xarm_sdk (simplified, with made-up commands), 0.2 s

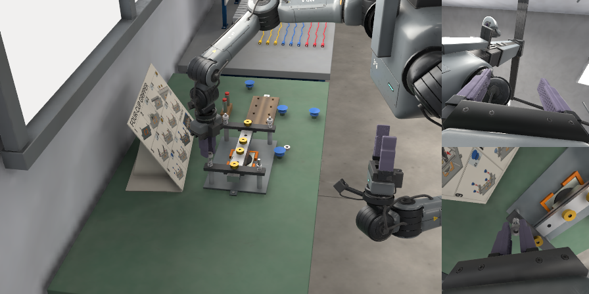R 561 -196 134, 0 0 -100, -77 -64 0, 20. L 176 293 479, -10 -30 95, 20 93 32, 94. Base. Camera 585 1337 1191, -4 -83 -56, -100 7 -4
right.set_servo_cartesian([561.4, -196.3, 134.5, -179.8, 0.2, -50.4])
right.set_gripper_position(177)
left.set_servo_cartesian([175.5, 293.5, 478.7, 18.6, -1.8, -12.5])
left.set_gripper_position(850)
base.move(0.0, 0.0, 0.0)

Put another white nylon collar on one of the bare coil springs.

right.set_servo_cartesian([561.3, -196.3, 120.0, -179.8, 0.1, -50.5])
right.set_gripper_position(0)
base.move(0.1, -0.1, 0.0)
